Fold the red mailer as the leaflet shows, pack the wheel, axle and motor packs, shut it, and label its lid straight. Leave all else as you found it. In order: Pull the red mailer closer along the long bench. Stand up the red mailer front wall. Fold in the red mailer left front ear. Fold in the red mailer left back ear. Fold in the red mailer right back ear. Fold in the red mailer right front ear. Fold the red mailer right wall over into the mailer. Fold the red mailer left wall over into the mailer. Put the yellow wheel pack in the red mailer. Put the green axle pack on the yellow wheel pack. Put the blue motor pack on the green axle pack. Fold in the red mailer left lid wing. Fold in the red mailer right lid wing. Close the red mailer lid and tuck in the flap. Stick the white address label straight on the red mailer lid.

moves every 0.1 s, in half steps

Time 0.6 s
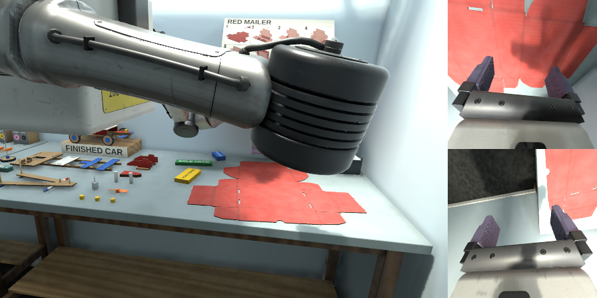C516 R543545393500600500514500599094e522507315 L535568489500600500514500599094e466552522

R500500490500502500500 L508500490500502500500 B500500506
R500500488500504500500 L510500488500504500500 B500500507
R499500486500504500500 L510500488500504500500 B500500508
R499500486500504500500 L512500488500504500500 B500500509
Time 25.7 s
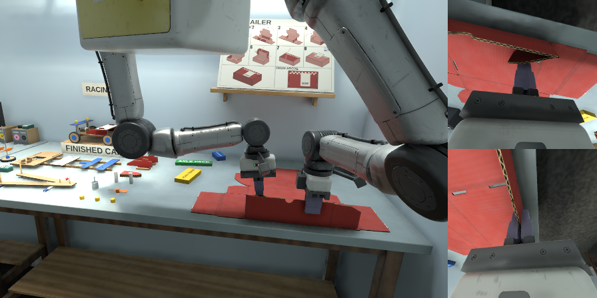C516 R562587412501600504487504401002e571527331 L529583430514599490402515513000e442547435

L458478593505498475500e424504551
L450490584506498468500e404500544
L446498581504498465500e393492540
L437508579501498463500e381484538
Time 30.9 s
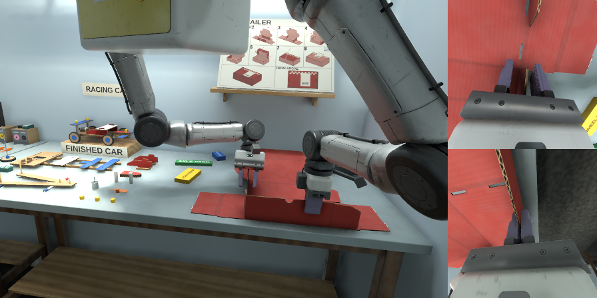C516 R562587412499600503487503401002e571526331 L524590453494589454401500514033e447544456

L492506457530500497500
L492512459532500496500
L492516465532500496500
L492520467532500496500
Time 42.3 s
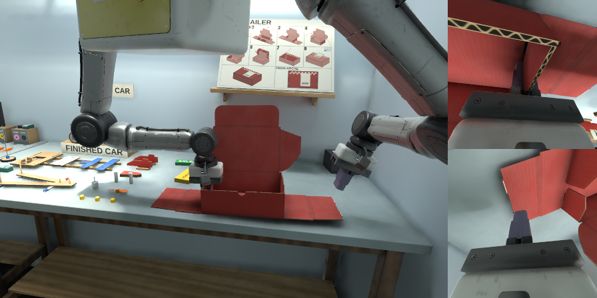C516 R587577428467594505406467513000e590516346 L493596443507600500401507514002e408544449

R550548497503500514500 L497508496496498491500
R526578499501500514500 L497508496497500492500
R514596497501500516500
R504568497
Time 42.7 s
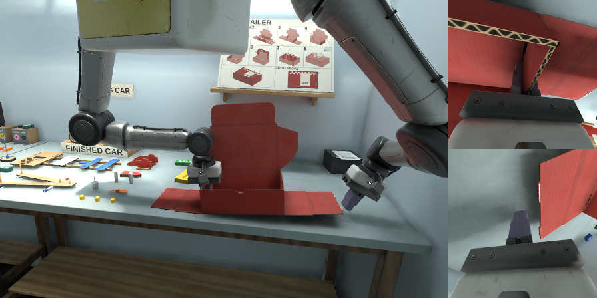C516 R592593428456590506411456513000e587520352 L492596443511599499402511515002e406543450

R501526496
hold
R499500496500500500500
hold
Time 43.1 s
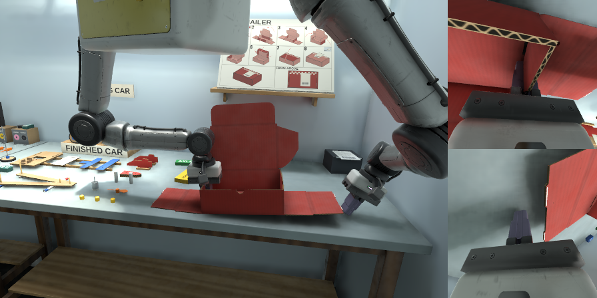C516 R592594427456590506411456512000e586521354 L492596443511599499402511515002e406543450

R500500498
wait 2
R500500500
R502500500
R502500500
hold
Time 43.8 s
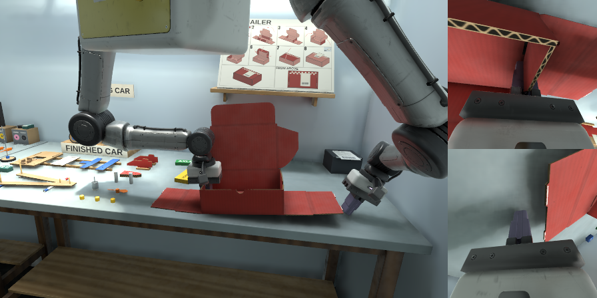C516 R593594428456590506411456512000e586521354 L492596443511599499402511515002e406543450

hold
hold
R476502502503500518500
R452502505504500534510
R448498505505500536507
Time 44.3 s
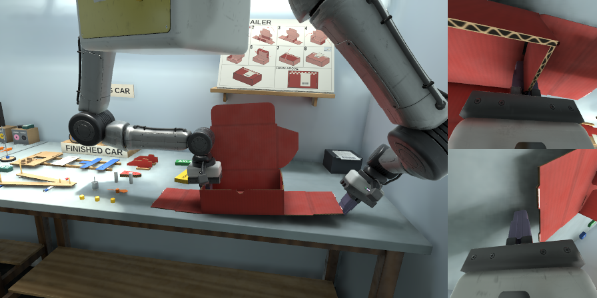C516 R588594429446584508417445511000e585523355 L492596443511599499402511515002e406543450

R460492503503500526513 L497508496498498500500
R472480501 L499508496499498504500
R480468502500500502527 L499508496499498508500
R482454501499500492500 L499508496500498510500
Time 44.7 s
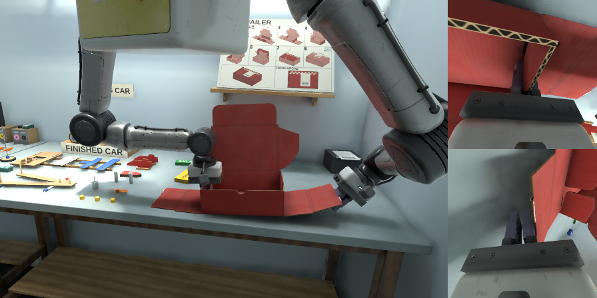C516 R581590429437577509424436511012e584524354 L492596443508600500401508514002e408543450

R478444502497500486537 L499508496500498510500
R470444502 L497508496500500512500
R462452503500500498529 L497508496500500512500
R452464507501500508500
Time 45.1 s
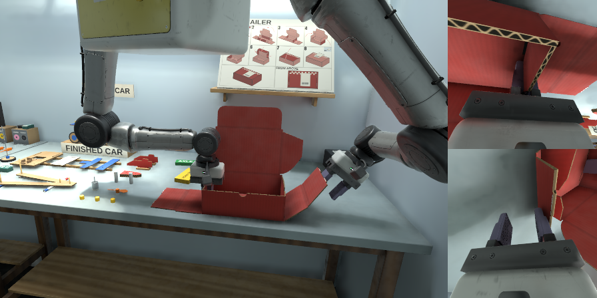C516 R575579430442581508420442511048e586521349 L493596443502600501401502514002e411544450

R442474507503500518514 L497508496
R436488508504500524500
R432500508503500528500
R430510509503500526500
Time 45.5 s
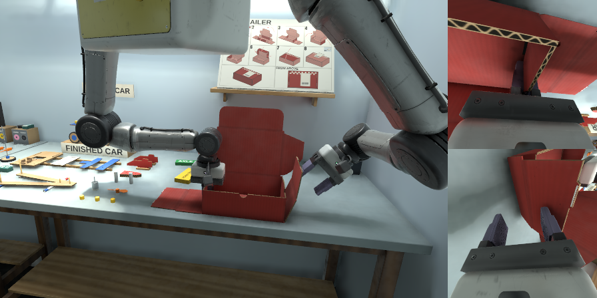C516 R562576432430571510430430510062e582524349 L493596443500600501401500514002e411544450

R428514507503500518500
R426514508501500508500
R432514506500500498496
R452516505496500480500
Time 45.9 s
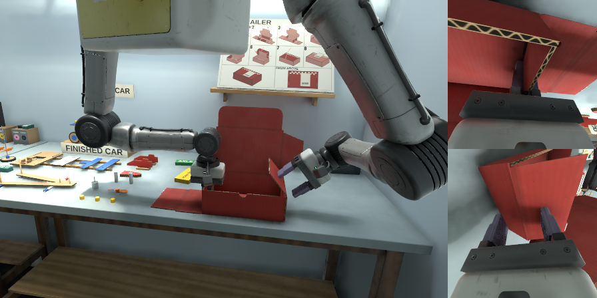C516 R548578434425566511435425509061e576529350 L493596443502600501401501514002e411544450

R474520503495500464494
R490526500494500456500
R494528499494500454495
R498530498494498454500
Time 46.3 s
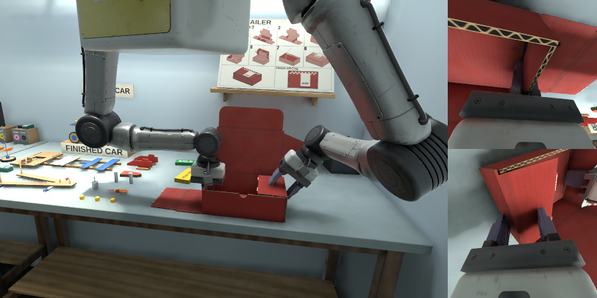C516 R544583435447584508416446512050e575530351 L493596443500600501401500514002e411544450

R500530498494500456494
R502534498494500456500
R502534498494500454494
R506530497492500457500
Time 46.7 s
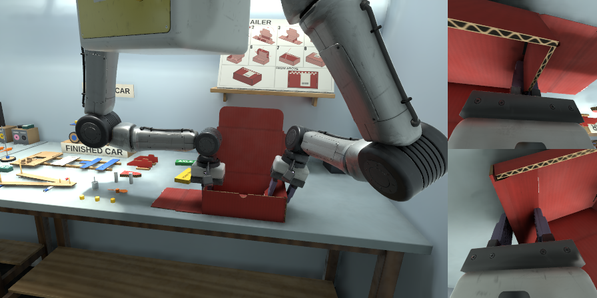C516 R545589435477597504404476514039e573532354 L493596443500600501401500514002e411544450

R504526497493500461495
R508518497496500468500
R508508497498500476466
R515498495495500472500
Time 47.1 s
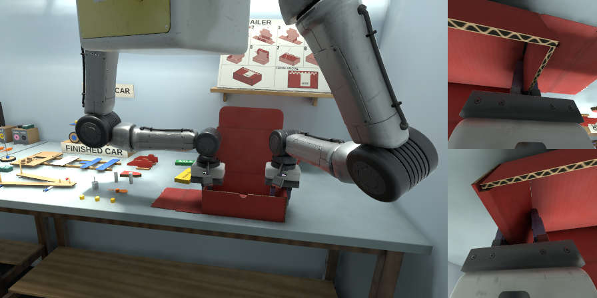C516 R546592434500600500401500515026e571534357 L493596443500600501401500515002e411544450

R517492495494500467500
R511494496495500474500
hold
hold
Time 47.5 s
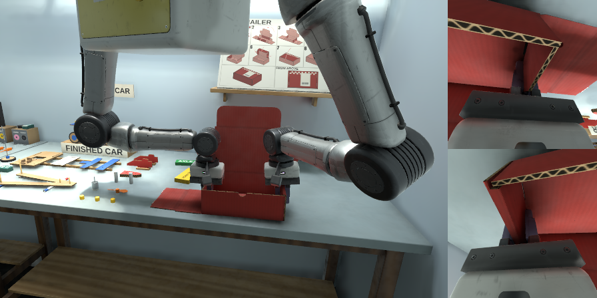C516 R548591434513599498402513514013e571534359 L492596443502600501401502514003e410544450

hold
R502502498500498498500
R502502498501498506500
R502502498500500512500
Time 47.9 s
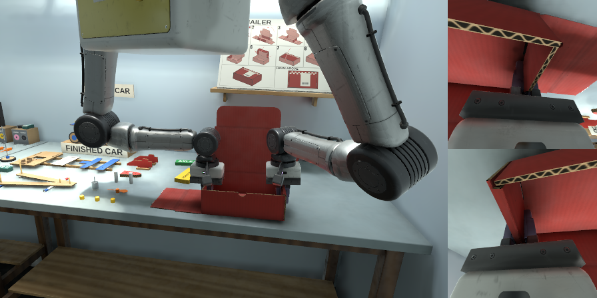C516 R548591434506600499401506514009e571533358 L492596443502600501401502514002e410544450

R502502498501500516500
R500500498501500518500
R498496498504500520500
R498492500502500512500
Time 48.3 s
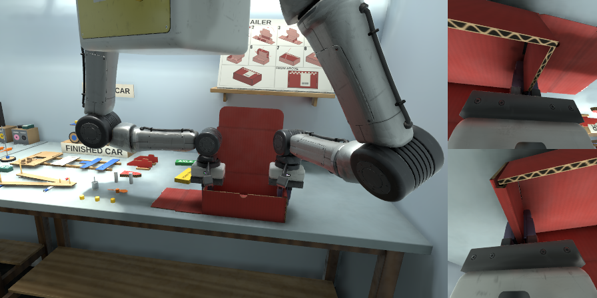C516 R548592434498600500401498514009e572533356 L493596442500600501401500515002e411544450

R498492502501498504500
hold
R498496500501500506500
hold
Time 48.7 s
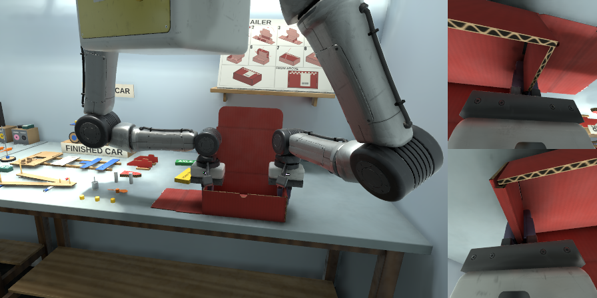C516 R548592434500600500401500514009e572533356 L493596442501600501401501514002e411544450

R498496500
L498508500498498502525
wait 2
L496508501
hold
